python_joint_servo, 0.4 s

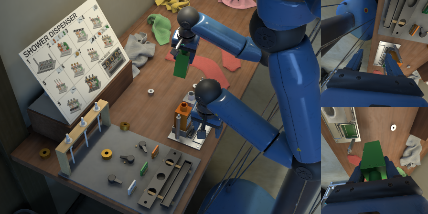R joints -19 2 115 -17 -113 92, 443 -157 1015, 13 -24 -96, 98 17 9, 54. L joints -11 -34 140 15 -102 -74, 221 129 994, 1 -26 -96, 100 1 1, 64. Torso joints 816. Base. Camera -10 925 1910, 32 -63 -71, -89 -46 1
right.servo_j([-0.325, 0.043, 1.999, -0.298, -1.980, 1.611])
right.gripper.move(0.054)
left.servo_j([-0.196, -0.602, 2.444, 0.266, -1.772, -1.300])
left.gripper.move(0.064)
torso.move(0.816)
base.move(0.000, 0.000, 0.000)

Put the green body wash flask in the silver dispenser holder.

right.servo_j([-0.505, -0.149, 2.258, -0.305, -1.984, 1.856])
right.gripper.move(0.044)
left.servo_j([-0.192, -0.597, 2.441, 0.267, -1.776, -1.302])
